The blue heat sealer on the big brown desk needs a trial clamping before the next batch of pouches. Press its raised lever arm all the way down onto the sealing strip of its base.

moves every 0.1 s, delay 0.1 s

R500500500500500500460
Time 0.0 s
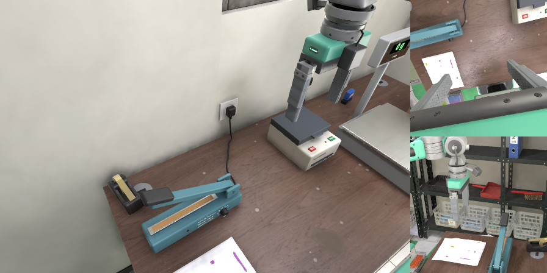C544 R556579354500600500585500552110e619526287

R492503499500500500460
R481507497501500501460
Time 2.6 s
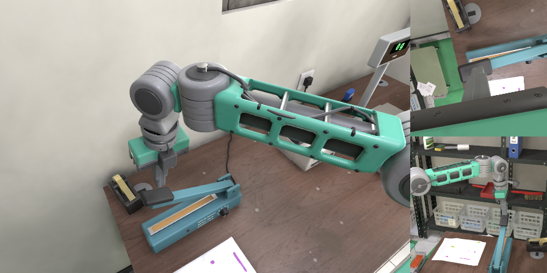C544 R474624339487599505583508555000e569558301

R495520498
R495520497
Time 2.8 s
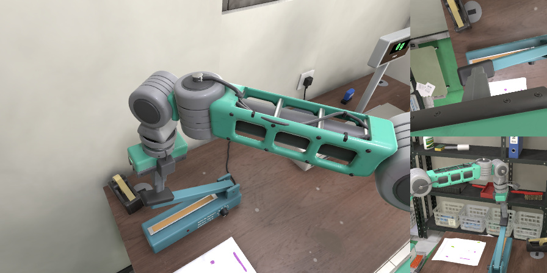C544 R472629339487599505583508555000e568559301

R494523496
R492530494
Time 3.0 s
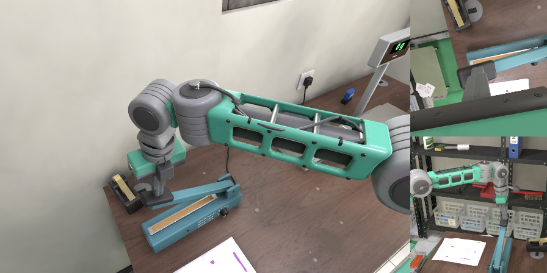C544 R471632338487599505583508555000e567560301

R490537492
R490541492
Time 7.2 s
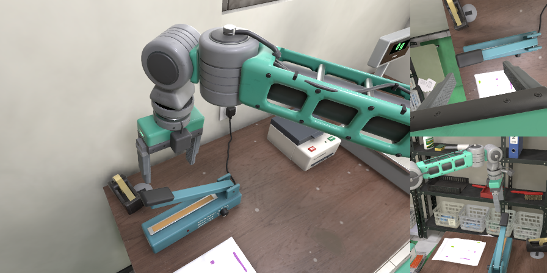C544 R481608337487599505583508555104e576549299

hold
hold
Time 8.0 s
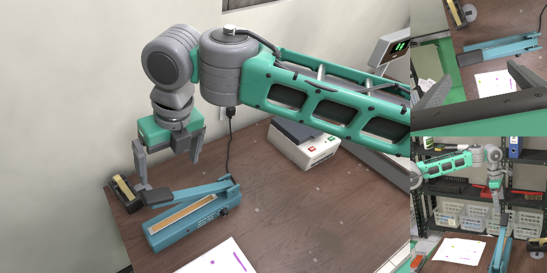C544 R481608337487599505583508555110e576549299

hold
hold
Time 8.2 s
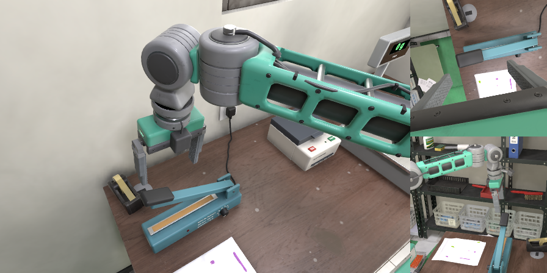C544 R481608337487599505583508555110e576549299

done
